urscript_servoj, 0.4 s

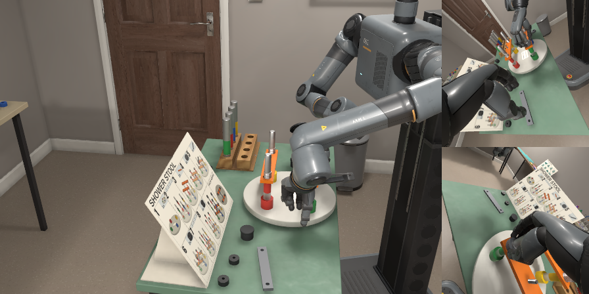R joints 32 16 -83 117 -5 -94 77, 346 127 165, 1 -1 -100, 96 29 1, 28, tips 15 25 123, 25 67 124, 6 72 125, -14 43 56. L joints 68 93 -86 93 141 -66 -94, 480 401 232, 0 1 -100, -1 100 1, 51, tips 17 -13 124, 27 -80 125, 6 -80 124, -13 -40 67. Torso joints 719. Base. Camera 800 1314 916, -12 -88 -46, -99 15 -3
servoj([0.5550, 0.2708, -1.4412, 2.0400, -0.0796, -1.6461, 1.3433]) # right
rq_move(180) # right
set_thumb([0.015, 0.025, 0.123]) # right
set_index([0.025, 0.067, 0.124]) # right
set_middle([0.006, 0.072, 0.125]) # right
set_ring([-0.014, 0.043, 0.056]) # right
servoj([1.1953, 1.6259, -1.5066, 1.6184, 2.4621, -1.1529, -1.6330]) # left
rq_move(121) # left
set_thumb([0.017, -0.013, 0.124]) # left
set_index([0.027, -0.080, 0.125]) # left
set_middle([0.006, -0.080, 0.124]) # left
set_ring([-0.013, -0.040, 0.067]) # left
set_torso([0.719])
set_base([0.000, 0.000, 0.0000])

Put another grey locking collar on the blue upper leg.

servoj([0.5532, 0.2660, -1.4381, 2.0422, -0.0831, -1.6606, 1.3491]) # right
rq_move(170) # right
set_thumb([0.014, 0.022, 0.123]) # right
set_index([0.025, 0.069, 0.124]) # right
set_middle([0.006, 0.074, 0.125]) # right
set_ring([-0.013, 0.042, 0.057]) # right
servoj([1.1957, 1.6280, -1.5065, 1.6212, 2.4616, -1.1525, -1.6320]) # left
rq_move(109) # left
set_thumb([0.017, -0.011, 0.124]) # left
set_index([0.027, -0.082, 0.125]) # left
set_middle([0.006, -0.082, 0.124]) # left
set_ring([-0.013, -0.040, 0.066]) # left
set_base([0.000, 0.000, 0.0004])
